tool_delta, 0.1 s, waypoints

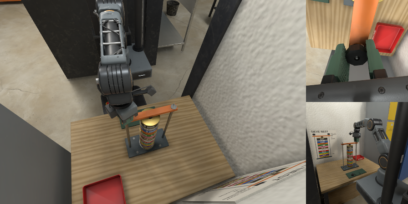R -64 450 245, 3 100 0, 61 -1 -79, 29. Base. Camera 807, 6 82 57, 100 -8 0

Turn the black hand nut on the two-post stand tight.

R500500499501500531471 B499500500
